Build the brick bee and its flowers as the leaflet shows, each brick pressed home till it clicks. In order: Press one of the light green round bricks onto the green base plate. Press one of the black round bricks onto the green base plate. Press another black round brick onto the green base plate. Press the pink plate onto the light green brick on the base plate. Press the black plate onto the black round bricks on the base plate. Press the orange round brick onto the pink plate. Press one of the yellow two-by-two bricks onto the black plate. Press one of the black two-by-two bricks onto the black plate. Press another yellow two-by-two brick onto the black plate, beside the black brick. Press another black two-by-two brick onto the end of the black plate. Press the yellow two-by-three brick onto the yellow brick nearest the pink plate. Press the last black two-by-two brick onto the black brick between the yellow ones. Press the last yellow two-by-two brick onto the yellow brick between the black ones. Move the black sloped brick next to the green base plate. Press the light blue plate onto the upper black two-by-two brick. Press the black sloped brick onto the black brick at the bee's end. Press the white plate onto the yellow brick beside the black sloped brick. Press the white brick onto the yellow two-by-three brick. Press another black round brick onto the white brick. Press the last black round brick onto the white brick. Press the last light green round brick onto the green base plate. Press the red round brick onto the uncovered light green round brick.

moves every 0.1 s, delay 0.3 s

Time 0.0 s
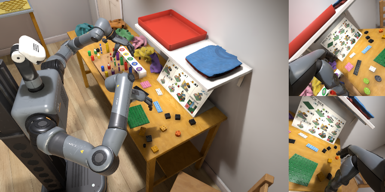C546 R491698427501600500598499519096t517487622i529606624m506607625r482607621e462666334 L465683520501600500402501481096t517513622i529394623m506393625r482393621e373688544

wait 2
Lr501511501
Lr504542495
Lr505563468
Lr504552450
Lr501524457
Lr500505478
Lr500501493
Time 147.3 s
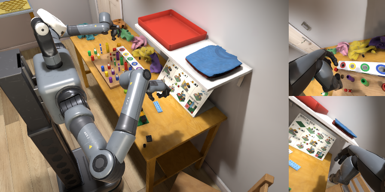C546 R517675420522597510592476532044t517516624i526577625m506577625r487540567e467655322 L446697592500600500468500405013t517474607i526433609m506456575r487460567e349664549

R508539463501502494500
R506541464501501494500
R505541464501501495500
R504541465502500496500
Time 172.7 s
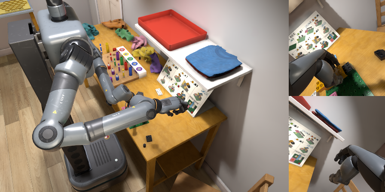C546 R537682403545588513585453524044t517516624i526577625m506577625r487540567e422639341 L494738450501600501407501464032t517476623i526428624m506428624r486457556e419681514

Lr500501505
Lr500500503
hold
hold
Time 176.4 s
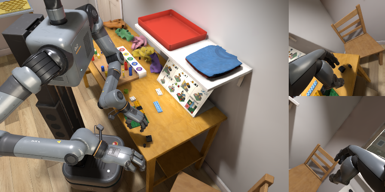C546 R485682333545588486584453473044t517516624i526577625m506577625r487540567e358638345 L487724407500600500402500522044t517484623i526423624m506423624r487460566e453680505

B500500459
B500500470
R501499501 B500500481
L501500501 B500500492
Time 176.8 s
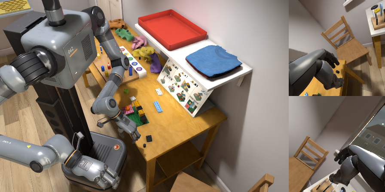C546 R464682320542588479578453459044t517516624i526577625m506577625r487540567e340638354 L477724393500600500408500538044t517484623i526423624m506423624r487460566e462680494

R502500501
L501500501
R500500500
hold
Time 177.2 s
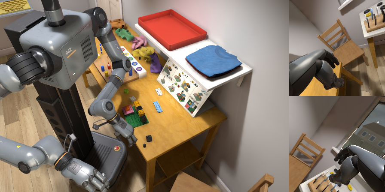C546 R458682317541588477576453455044t517516624i526577625m506577625r487540567e334639358 L475724389500600500410500543044t517484623i526423624m506423624r487460566e465680490

hold
hold
L508501506500497500500
L518504513500493500500
L524511518500489500500
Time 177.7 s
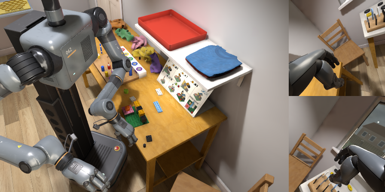C546 R458682317541588477576453455044t517516624i526577625m506577625r487540567e334639358 L475724389500600500409500542044t517484623i526423624m506423624r487460566e465680490

L526518520500485500500
L526521520500483500500
L525521519500483499500e497502504
L525521518500482499500e498501502
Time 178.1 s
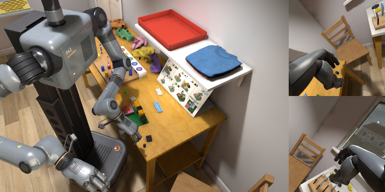C546 R458682317541588477576453455044t517516624i526577625m506577625r487540567e334639358 L481726394500600500406500534044t517484623i526423624m506423624r487460566e465681493

L526521519500482499500
L525520519500484500500
L524518518500486500500
L520514514500489500500
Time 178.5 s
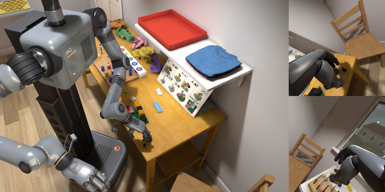C546 R458682317541588477576453455044t517516624i526577625m506577625r487540567e334639358 L494736403501600499400501505044t517484623i526423624m506423624r487460566e462682495

L515509511500492499500
L508504506
L503501503
hold
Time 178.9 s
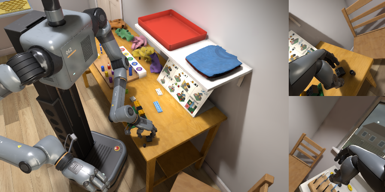C546 R458682317541588477576453455044t517516624i526577625m506577625r487540567e334639358 L503743410501600499401500485044t517484623i526423624m506423624r487460566e461682495

L500500500
hold
hold
hold
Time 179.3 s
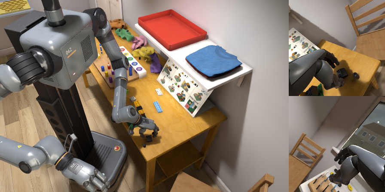C546 R458682317541588477576453455044t517516624i526577625m506577625r487540567e334639358 L505744411501600499401501484044t517484623i526423624m506423624r487460566e461682496

L501507501500498500500
L502513502500497500500
L501516502
L500515501
L500509501
L500503501
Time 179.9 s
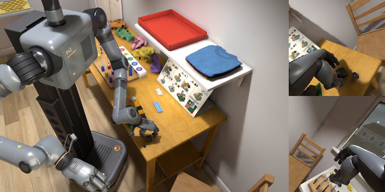C546 R458682317541588477576453455044t517516624i526577625m506577625r487540567e334639358 L505748412501600499402501481044t517484623i526423624m506423624r487460566e461682494

hold
hold
hold
L500501500t500494500i500505500m500505500
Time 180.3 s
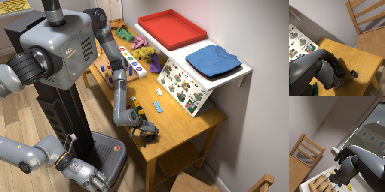C546 R458682317541588477576453455044t517516624i526577625m506577625r487540567e334639358 L505751412501600500402501481044t517484623i526423624m506423624r487460566e460682494

Lt500489500i499511500m500510500
Lt500496500i500501500m500501500
L500499500t501488498i500505499m500505499r500500498
Lt500502500i500501500m500503500r500500501
Li500499500r500500501
Lt500494499i500503500m500502500r500500501
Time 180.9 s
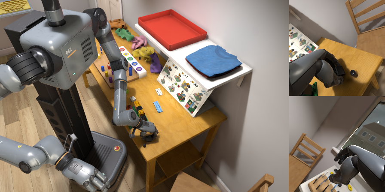C546 R458682317541588477576453455044t517516624i526577625m506577625r487540567e334639358 L505751412501600499402501481030t517477623i526430625m506429624r487460566e460682494

L500498501t502479495i499508498m500505498r500500497
L499491503t503469490i499514497m500510496e504499505
L498484508500499500500t503473490m500512495r500500497
L496478519501497501500t503473491i499515496m500514495r500500497
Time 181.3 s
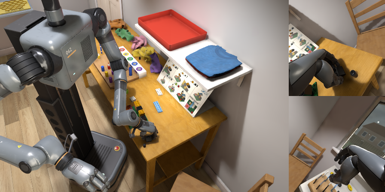C546 R458682317541588477576453455044t517516624i526577625m506577625r487540567e334639358 L505751412501600499402501481030t517477623i526429624m506431624r487460567e460682494

L493476529501494501500i499516496r500500497
L491475536500492500500r500500497
L490476539500491500500t503475491i499514496m500513495r500500497
L491479538500491500500t503476492e490498530
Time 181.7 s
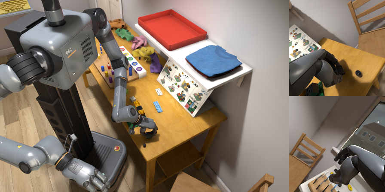C546 R458682317541588477576453455044t517516624i526577625m506577625r487540567e334639358 L504745416501600500402501479026t517472623i526430625m506430624r487460563e461683499

L492482534500492500500t503477493i499513497m500512496r500499498
L494488526501495501500t503478493i499512497m500511496r500499498
L495493518501497501500
L497497510t503479493r500499499
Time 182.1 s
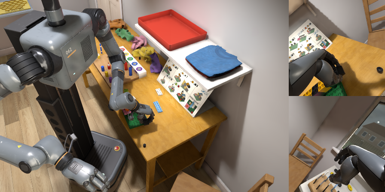C546 R458682317541588477576453455044t517516624i526577625m506577625r487540567e334639358 L500734434501600499406501466026t516473623i526431625m506430624r487459559e455682515

L499499504
Lr500499499
Lt503479494
hold
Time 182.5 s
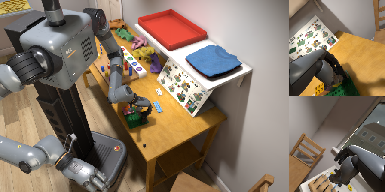C546 R458682317541588477576453455044t517516624i526577625m506577625r487540567e334639358 L498731441500600499407500462026t516473623i526431625m506430624r487458557e453682519

hold
L498504503499500498500
L497508505497500497500
L497510505
